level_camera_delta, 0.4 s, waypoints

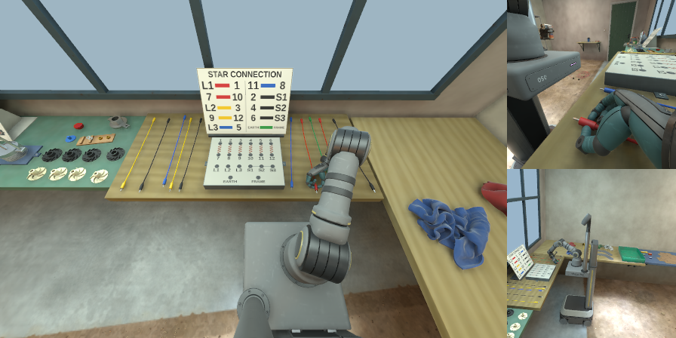R 265 665 325, 1 70 -71, -100 0 -1, 6, tips 15 22 90, 16 45 91, 6 37 62. Base. Head 0 57. Camera 664, 0 84 54, 100 0 0

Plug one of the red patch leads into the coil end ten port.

R501498500500500500494t500511497i502490494m500500496 E499500
